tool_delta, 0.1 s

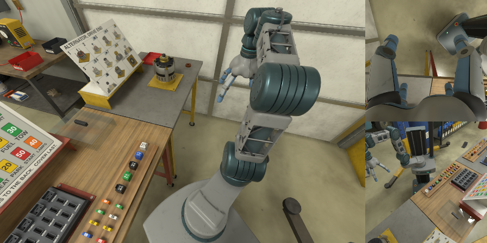R 230 420 532, 0 100 0, -85 0 -53, 160, tips 0 -93 158, 93 0 158, 0 93 158, -93 0 158. Base. Head -32 49. Camera 686, 0 76 65, 100 0 0

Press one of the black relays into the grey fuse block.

R501500499500500500500 B526501555
